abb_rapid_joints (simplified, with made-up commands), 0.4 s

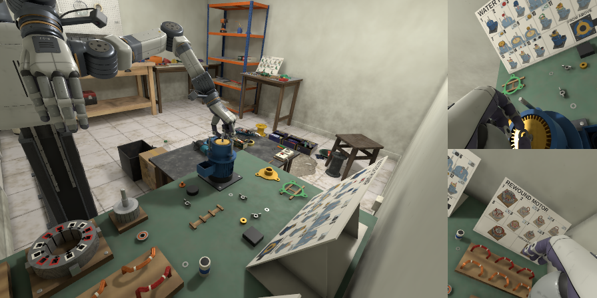R joints 141 -2 -111 104 -80 66 -79, 440 115 387, 0 0 -100, 100 0 0, 96, tips 15 -12 123, 21 106 124, 4 106 125, -13 107 122, -28 104 102. L joints 57 118 -83 123 57 -34 58, 340 558 186, 2 -3 -100, -88 -48 -1, 3, tips 18 -33 107, 18 -58 108, 6 -43 68, -10 -41 60, -21 -40 54. Torso joints 705. Base. Camera 920 115 537, -69 54 -48, 59 81 6
T_ROB_R: MoveAbsJ [141.3,-2.3,-111.2,103.5,-80.5,65.7,-78.7], v10, fine, tool0;
T_ROB_R: g_MoveTo 96.0;
T_ROB_R: Set_thumb [15.0,-12.0,123.1];
T_ROB_R: Set_index [21.1,105.7,124.2];
T_ROB_R: Set_middle [4.0,106.3,125.3];
T_ROB_R: Set_ring [-12.5,106.7,121.6];
T_ROB_R: Set_little [-28.1,104.4,102.2];
T_ROB_L: MoveAbsJ [57.3,118.3,-83.4,122.9,56.8,-34.5,58.1], v10, fine, tool0;
T_ROB_L: g_MoveTo 3.0;
T_ROB_L: Set_thumb [17.8,-32.9,106.5];
T_ROB_L: Set_index [18.3,-58.4,108.3];
T_ROB_L: Set_middle [6.3,-43.4,67.7];
T_ROB_L: Set_ring [-10.3,-41.0,60.1];
T_ROB_L: Set_little [-21.4,-40.1,54.2];
Set_torso [705.4];
Set_base [0.0,0.0,0.0];

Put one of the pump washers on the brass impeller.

T_ROB_R: Set_ring [-12.6,106.7,121.6];
T_ROB_L: MoveAbsJ [57.6,117.4,-85.2,122.4,54.3,-33.7,59.9], v30, fine, tool0;
T_ROB_L: g_MoveTo 0.0;
T_ROB_L: Set_thumb [16.8,-34.9,105.5];
T_ROB_L: Set_index [19.0,-54.6,106.5];
T_ROB_L: Set_middle [6.2,-43.5,67.6];
T_ROB_L: Set_ring [-10.6,-41.3,60.0];
T_ROB_L: Set_little [-20.7,-40.1,54.5];
Set_base [0.2,0.0,0.0];
